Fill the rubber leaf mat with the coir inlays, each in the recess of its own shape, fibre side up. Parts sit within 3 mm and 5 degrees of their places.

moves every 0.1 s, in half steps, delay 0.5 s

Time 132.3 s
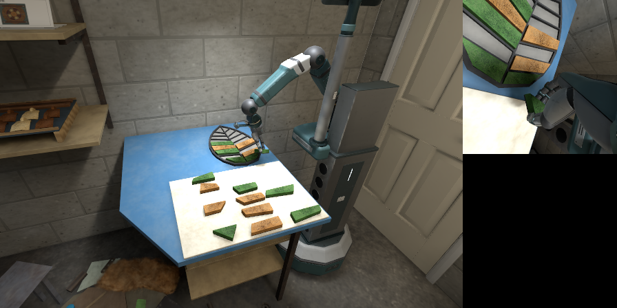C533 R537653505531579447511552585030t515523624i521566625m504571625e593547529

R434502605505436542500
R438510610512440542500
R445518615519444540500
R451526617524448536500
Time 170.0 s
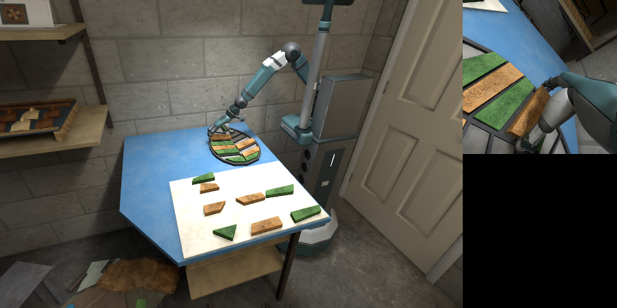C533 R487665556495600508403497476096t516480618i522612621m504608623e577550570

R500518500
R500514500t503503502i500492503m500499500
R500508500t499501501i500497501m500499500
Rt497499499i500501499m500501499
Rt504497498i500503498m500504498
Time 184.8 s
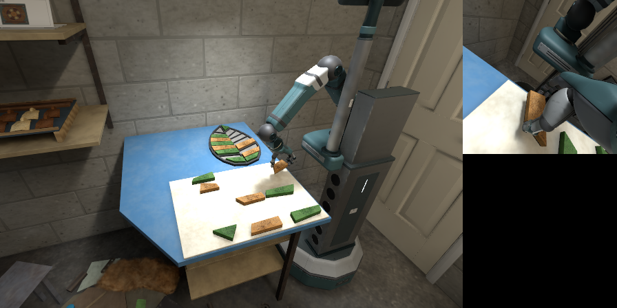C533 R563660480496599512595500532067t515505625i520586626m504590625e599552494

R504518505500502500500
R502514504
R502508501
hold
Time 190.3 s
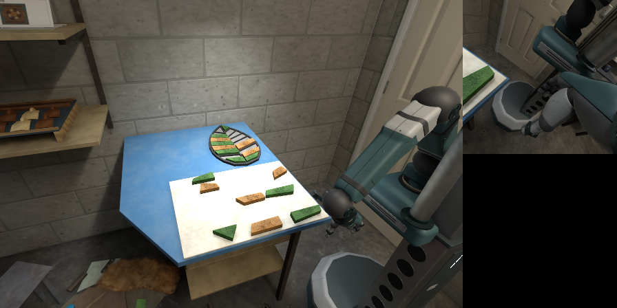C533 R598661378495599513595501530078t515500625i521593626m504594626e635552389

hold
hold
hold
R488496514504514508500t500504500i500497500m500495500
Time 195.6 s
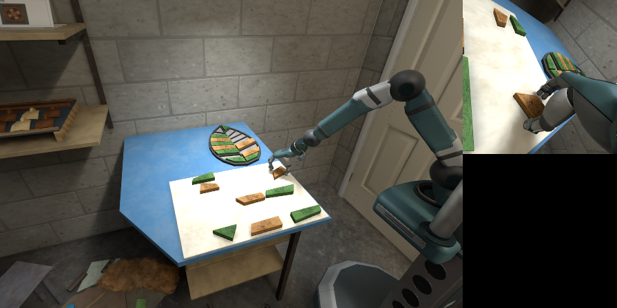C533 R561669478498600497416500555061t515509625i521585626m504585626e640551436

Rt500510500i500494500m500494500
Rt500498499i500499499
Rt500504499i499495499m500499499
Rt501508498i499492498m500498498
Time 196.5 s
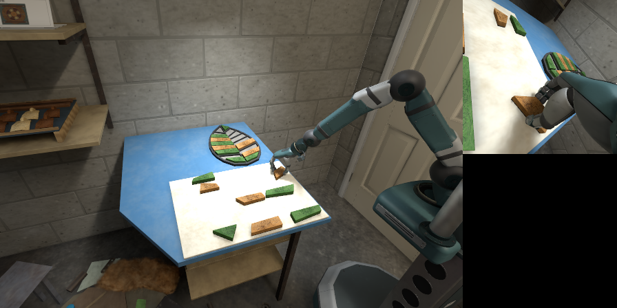C533 R561669478498600497416500555039t515518625i521573626m504570626e640551436

R500496500
R500482500
R498466499
R493456485502496501500
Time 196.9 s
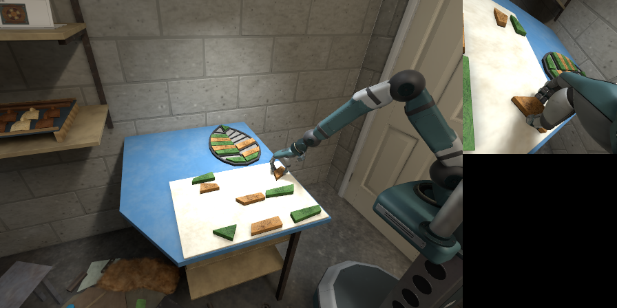C533 R561669478498600497416500555037t515519624i522572626m504570625e640551436

R484458470502492504500
R474472446503488507500
R465486427504484508500
R461494412505482511500
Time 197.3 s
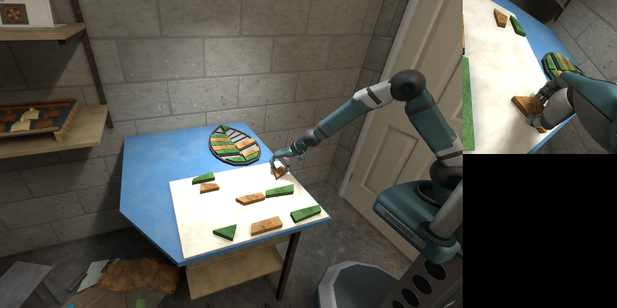C533 R561667478498600497416500555037t515519624i521572626m504570625e640550436

R463498406505480511500
R468498410503482509500
R475498417502484508500
R481496436502488508500
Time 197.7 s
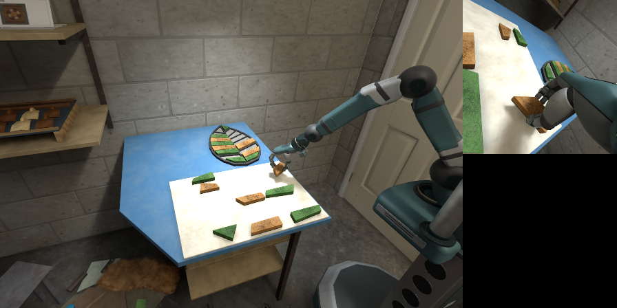C533 R557659470495600499413496549037t515519624i521572626m504570625e643546430

R488498455501492506500
R494500477
R497500491500498500500
hold
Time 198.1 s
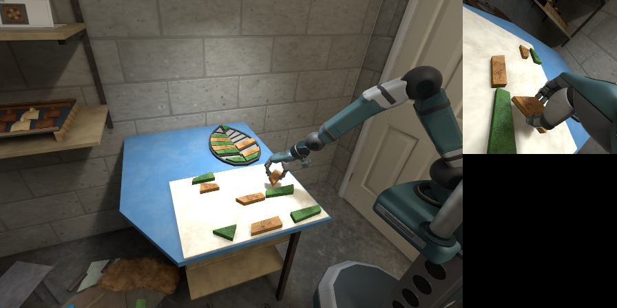C533 R550659452488599501408489537037t515519624i521572626m504570625e641546423

hold
hold
B504500500
B510500500
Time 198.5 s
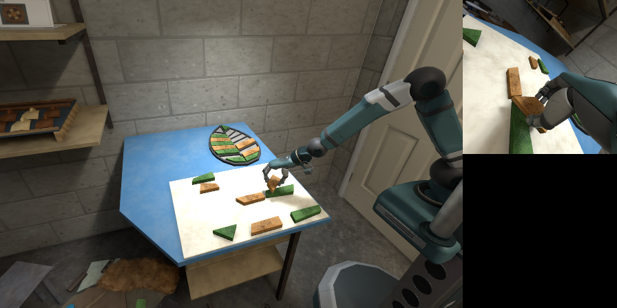C533 R548658445485599501406486532037t515519624i521572626m504570625e641545421

B518500500
B525500500
B532500500
B539500500
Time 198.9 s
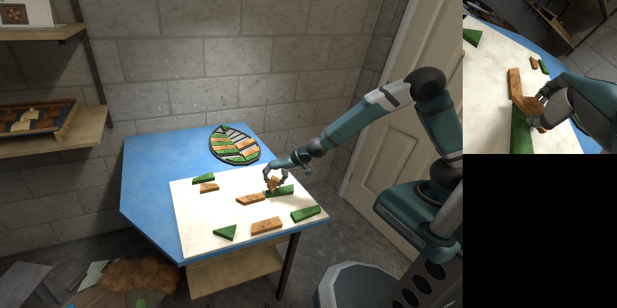C533 R548658444485599501406486532037t515519624i521572626m504570625e641545422

B545500500
B551500500
B556500500
B561500500
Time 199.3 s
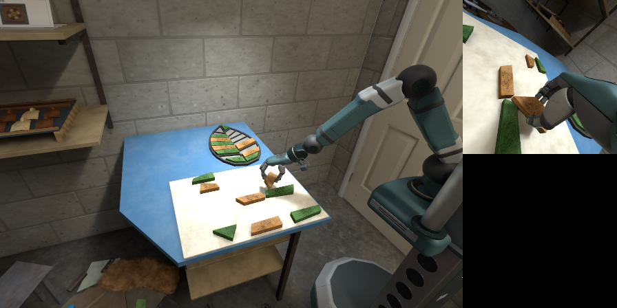C533 R545658454485599501406486532037t515519624i521572626m504570625e638545431

B565500500
B569500500
B572500500
B573500500
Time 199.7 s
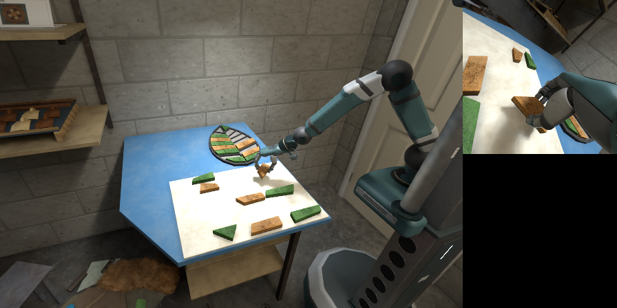C533 R538658473485599501406486532037t515519624i521572626m504570625e631545451

B574500500
B575500500
B575500500
B574500500
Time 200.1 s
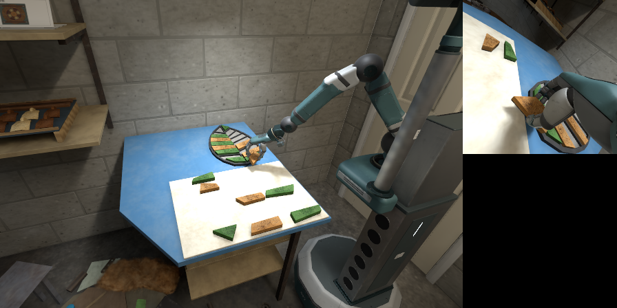C533 R529658501485599501406486532037t515519624i521572626m504570625e622545478

B572500500
B570500500
B567500500
B563500500
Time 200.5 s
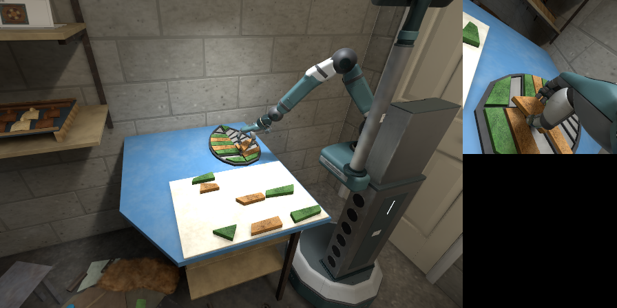C533 R519658530485599501406486532037t515519624i521572626m504570625e612545507

B558500500
B553500500
B547500500
B541500500
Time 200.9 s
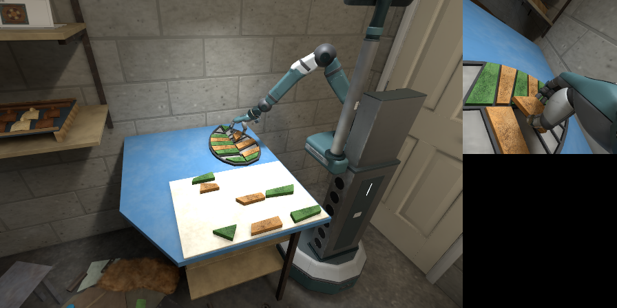C533 R509658558485599501406486532037t515519624i521572626m504570625e603545535

B535500500
B528500500
B520500500
B513500500
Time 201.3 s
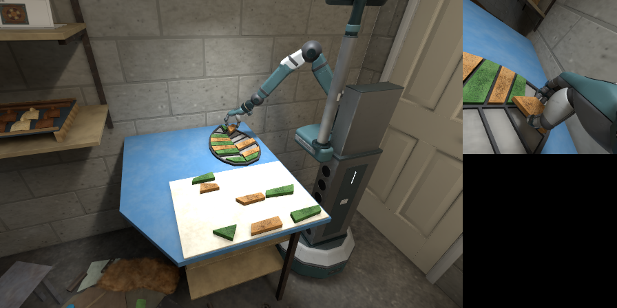C533 R502658580485599501406486532037t515519624i521572626m504570625e595545557

hold
hold
hold
hold
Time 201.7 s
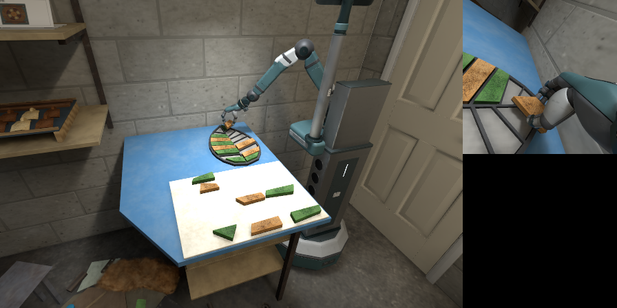C533 R498658592485599501406486532037t515519624i521572626m504570625e591545568

hold
hold
hold
R508502481497500501500
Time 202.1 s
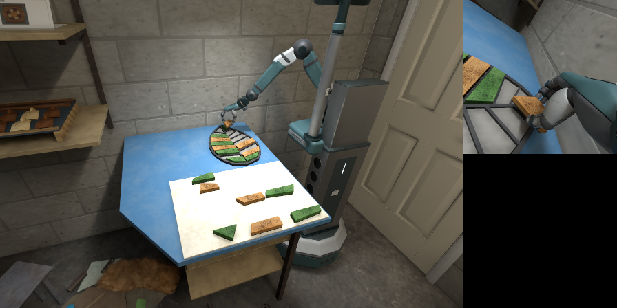C533 R498658593485599501406486532037t515519624i521572626m504570625e591545570

R514506466496498499500
R514514466
R509522477497498501500
R504518488
hold
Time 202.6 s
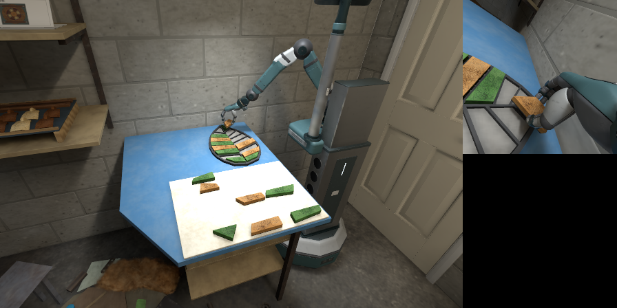C533 R498658593485599501406486532037t515519624i521572626m504570625e591545569

hold
R500500500
hold
hold
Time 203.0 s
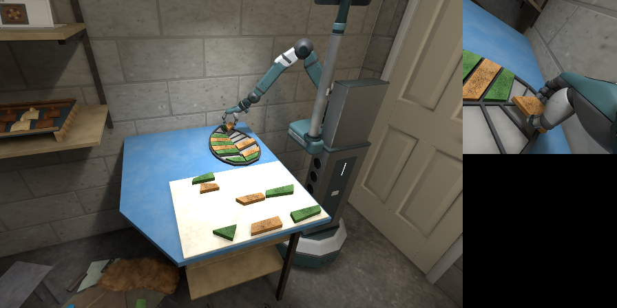C533 R501662586485599498406486531037t515519624i521572626m504570625e590546568

hold
R499510502
R499520502501500498500
R502526501
R502522501
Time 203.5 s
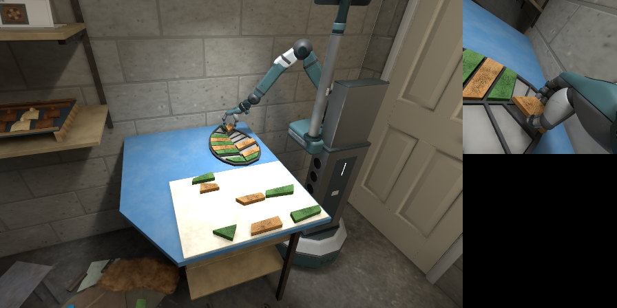C533 R500662586485599498406486531037t515519624i521572626m504570625e590546568

R503514499500500500500
Rt502509499i500494499m500498500
Rt501503500i500498500m500499500
Rt500499500i500501500m500501500
Rt500497500i500503500m500503500
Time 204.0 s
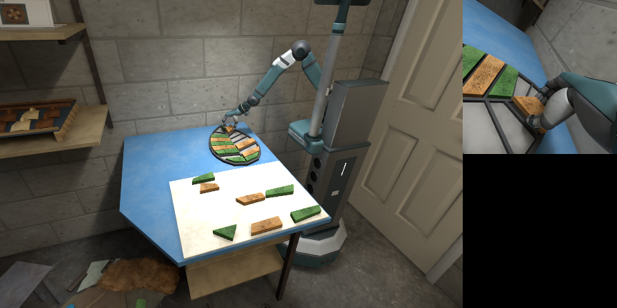C533 R500666586486599498406487531037t515519624i521572626m504570625e587548569

Rt500495500i500505500m500505500
Rt500494500i500507500m500508500
Rt500498500i500505500
Ri500502500
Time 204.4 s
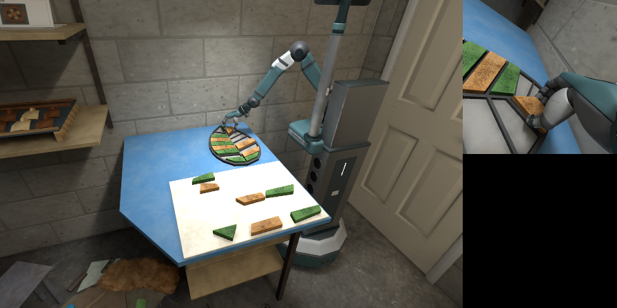C533 R501667586486599498406487531038t515518625i521573626m504570626e587548569

R500496500
R500484500t500501500
R500472500
R503468499
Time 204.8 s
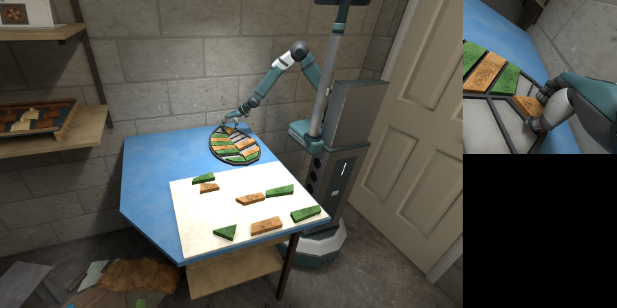C533 R501667586486599498406487531050t515513625i521579626m504577626e587548569

R503472499
R500482500
hold
hold
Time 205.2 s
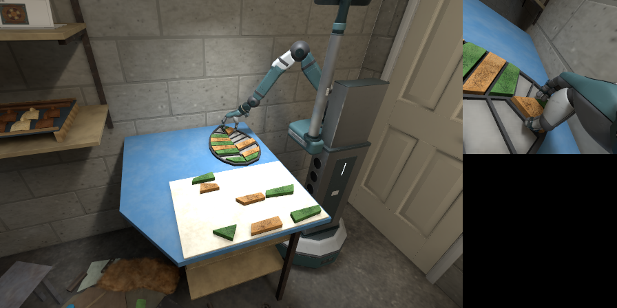C533 R500665586486599498406487531051t515513625i521580626m504579626e589547568

hold
R508500513499502497500
R516498526500504493500
R528496541501506491500
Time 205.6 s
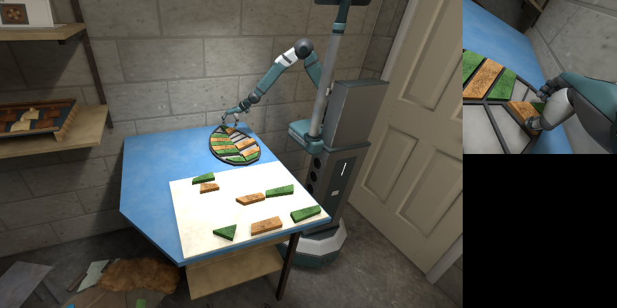C533 R501660586486599498406487531051t515514625i521580626m504579626e591545568

R537496552502506487500
R540496555502506487500
R537494552501506488500
R532494542500506490500
R524496529500504493500
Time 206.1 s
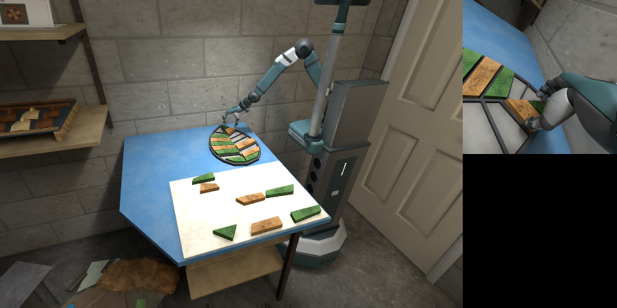C533 R503660590489599499406490533051t515514625i521580626m504579626e593544569

R511498515
hold
hold
hold
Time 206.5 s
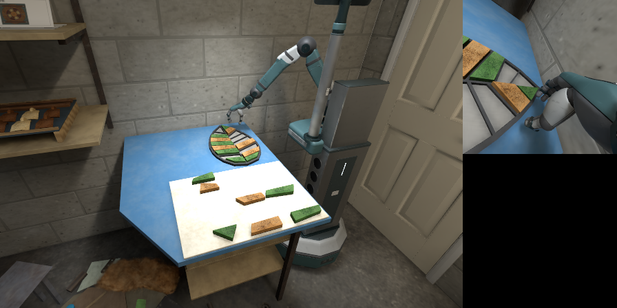C533 R511659600497600500407498537051t515514625i521580626m504579626e597542572

R502500501
hold
hold
hold
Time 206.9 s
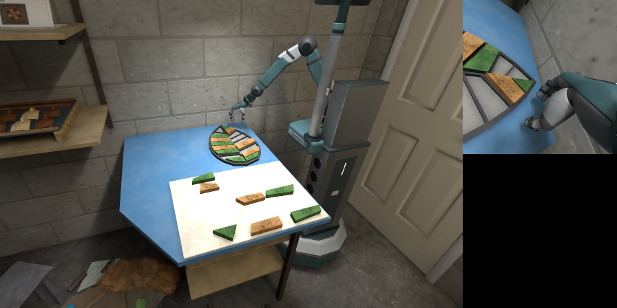C533 R513659603500600500407500538051t515514625i521580626m504579626e597542572

R486500493500498500500
R469500481501494503500
R454502468502490504500
R442504457503488507500
R435506450503486507500
R433506446503486507500
R435504443502486508500
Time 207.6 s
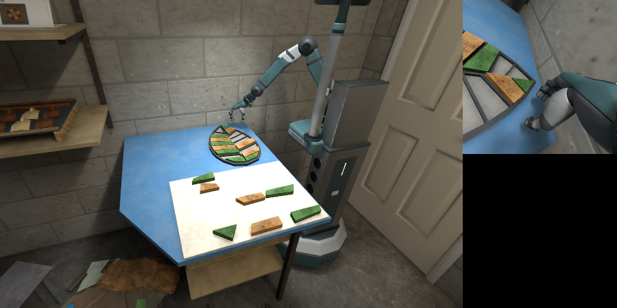C533 R511659602499600500407499537051t515514625i521580626m504579626e596543572

R441504442502486508500
R452508450501490506500
R464512460499492504500
R478518472
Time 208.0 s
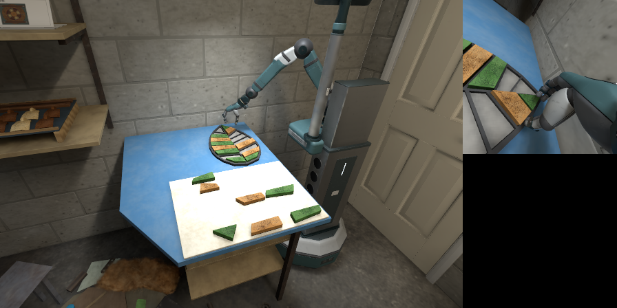C533 R499660593495600502404495528051t515514625i521580626m504579626e589547570

R489526485501496503500
R495530494
R499530497
R504520501
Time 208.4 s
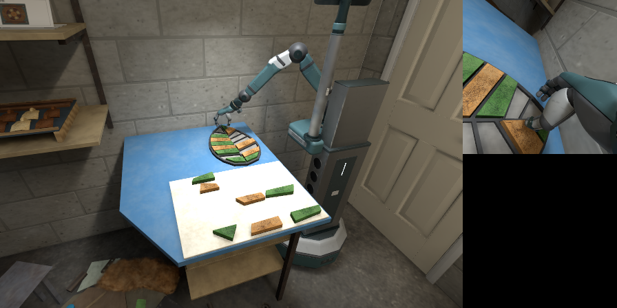C533 R488661583491600502402491520051t515514625i521580626m504579626e583551567

R509510501
R508504503500502500500
R508502503
R509502504
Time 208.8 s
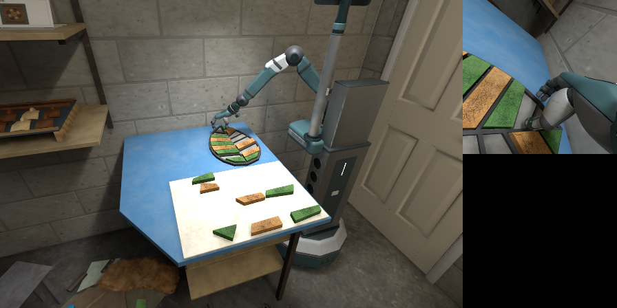C533 R485667580490599502402490518051t515514625i521580626m504579626e579554567

R510500502
Rt499496500
R504500501
R498492499t497494500
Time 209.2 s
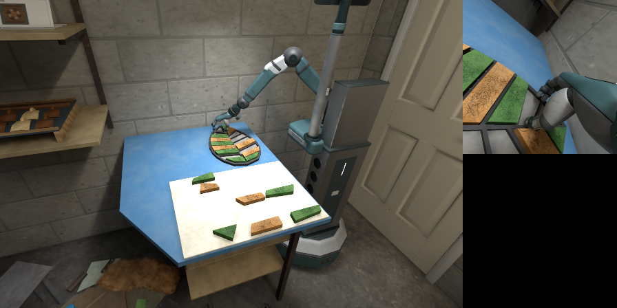C533 R486669580490599502402489518049t515515625i521580626m504579626e579555567

R495482497t496493500
R496466499
R502456504500500500500
R518462523499504497500t500501500
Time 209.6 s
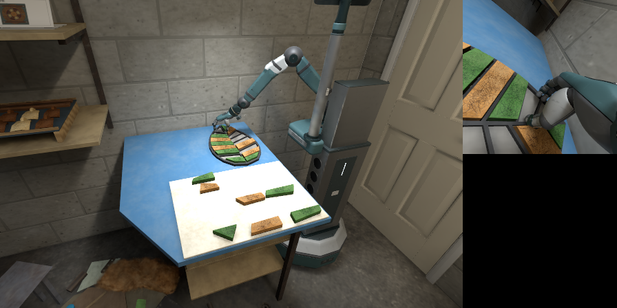C533 R487669581490599502402489519047t518518625i521580626m504579626e580554567

R536476540497510493500t501502500
R549488551497512491500
R557494554497512491500
R558494553498512492500t500501500
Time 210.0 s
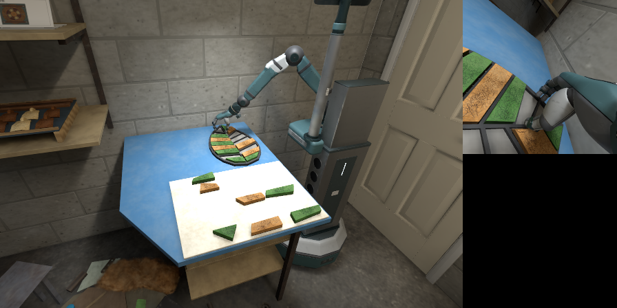C533 R487664581490599502402490518053t514512625i521580626m504579626e583551566

R556496549498512492500
R545498536497510493500
R531498526499506494500
R517500514
